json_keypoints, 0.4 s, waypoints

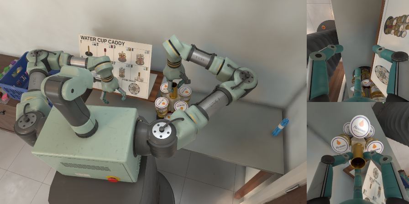R 402 -231 1082, 0 1 -100, -21 98 1, 28, tips 0 -22 145, 19 11 145, -19 11 145. L 405 87 967, 0 0 -100, 94 33 0, 82, tips 0 49 146, 42 -24 146, -43 -25 146. Base. Camera -233 -266 1859, 56 13 -82, 12 -99 -7
{"right": {"points": [401.8, -232.3, 1201.7, 406.9, -254.9, 1081.5, 397.0, -208.0, 1081.9], "thumb": [0.0, -21.5, 144.8], "index": [19.4, 11.2, 145.4], "middle": [-19.0, 11.0, 145.1]}, "left": {"points": [404.4, 87.2, 1086.9, 452.6, 104.2, 967.0, 356.7, 70.3, 966.8], "thumb": [0.0, 48.9, 146.4], "index": [42.0, -24.3, 146.1], "middle": [-42.6, -24.6, 146.2]}, "base": [0.0, 0.0, 0.000]}

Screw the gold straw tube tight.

{"right": {"points": [400.7, -231.5, 1202.2, 388.9, -242.1, 1082.1, 413.7, -220.1, 1082.3], "thumb": [0.0, 5.8, 128.7], "index": [-16.1, -9.0, 118.1], "middle": [16.4, -9.3, 117.4]}, "left": {"points": [404.4, 87.2, 1086.8, 452.8, 104.2, 967.0, 356.5, 70.2, 966.7], "thumb": [0.0, 48.5, 146.4], "index": [42.2, -24.4, 146.2], "middle": [-42.9, -24.8, 146.2]}, "base": [-0.2, 0.0, 0.000]}
